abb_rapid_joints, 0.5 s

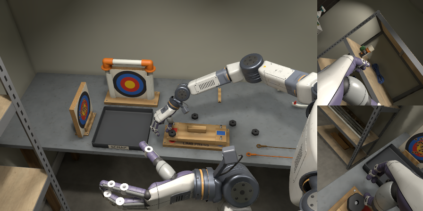R joints 73 38 -100 59 115 -33 -28, 677 -237 901, -8 11 -99, 83 56 0, 31, tips 13 32 122, 23 78 125, 6 79 125, -10 40 66, -22 39 60. L joints 63 58 -3 128 27 -93 126, 499 404 1553, 96 -26 9, -26 -97 0, 96, tips 15 12 123, 21 -106 124, 4 -106 125, -13 -107 122, -28 -104 102. Torso joints 811. Base. Camera 278 735 2091, 28 -66 -70, -93 -36 -4
T_ROB_R: MoveAbsJ [72.9,38.2,-99.9,58.5,114.7,-32.8,-27.6], vmax, fine, tool0;
T_ROB_R: g_MoveTo 31.1;
T_ROB_R: Set_thumb [12.7,32.4,121.5];
T_ROB_R: Set_index [23.3,78.2,125.4];
T_ROB_R: Set_middle [6.4,78.7,124.9];
T_ROB_R: Set_ring [-10.2,39.9,66.0];
T_ROB_R: Set_little [-21.7,38.8,59.6];
T_ROB_L: MoveAbsJ [63.3,57.9,-2.9,127.8,26.7,-93.4,125.7], vmax, fine, tool0;
T_ROB_L: g_MoveTo 96.0;
T_ROB_L: Set_thumb [15.0,12.0,123.1];
T_ROB_L: Set_index [21.1,-105.6,124.2];
T_ROB_L: Set_middle [3.9,-106.2,125.3];
T_ROB_L: Set_ring [-12.6,-106.9,121.5];
T_ROB_L: Set_little [-28.2,-104.4,102.2];
Set_torso [810.9];
Set_base [0.0,0.0,0.0];

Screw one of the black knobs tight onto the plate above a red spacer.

T_ROB_R: MoveAbsJ [74.1,41.0,-103.3,66.5,109.8,-29.3,-20.4], vmax, fine, tool0;
T_ROB_R: g_MoveTo 55.2;
T_ROB_R: Set_thumb [10.4,7.7,124.2];
T_ROB_R: Set_index [23.7,78.7,125.3];
T_ROB_R: Set_middle [6.4,78.5,124.9];
T_ROB_R: Set_ring [-10.3,40.1,65.4];
T_ROB_R: Set_little [-21.4,38.7,59.7];
T_ROB_L: MoveAbsJ [62.9,58.1,-2.6,127.6,26.8,-93.1,125.6], vmax, fine, tool0;
Set_base [-0.1,0.0,0.0];
